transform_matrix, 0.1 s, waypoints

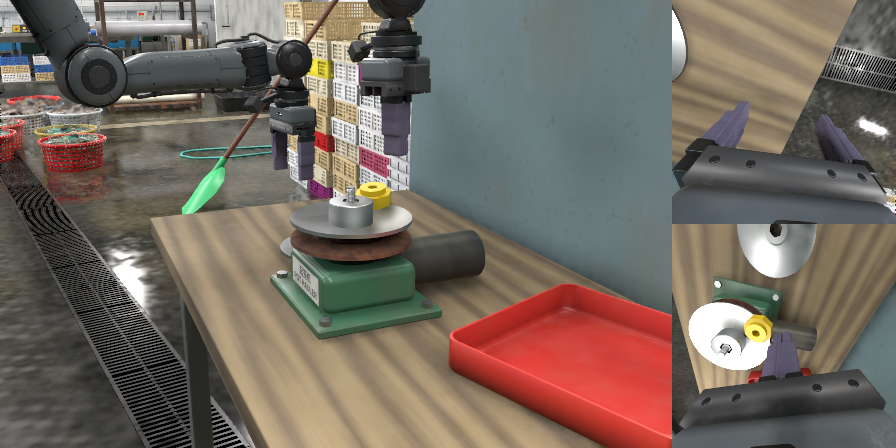R 500 -148 190, -1 -5 -100, 97 23 -2, 0. L 540 240 80, 0 0 -100, 0 100 0, 94. Camera -78 -931 380, 50 81 -30, 85 -52 0
right matrix: -0.235 0.972 -0.012 0.500 0.971 0.234 -0.046 -0.148 -0.042 -0.022 -0.999 0.190; gripper: 0.000
left matrix: -1.000 0.000 0.000 0.540 0.000 1.000 0.000 0.240 0.000 0.000 -1.000 0.080; gripper: 0.094

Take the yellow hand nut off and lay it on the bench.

right matrix: -0.119 0.993 -0.025 0.496 0.989 0.116 -0.091 -0.148 -0.087 -0.035 -0.996 0.189; gripper: 0.040
left matrix: -1.000 0.000 0.000 0.540 0.000 1.000 0.000 0.240 0.000 0.000 -1.000 0.081
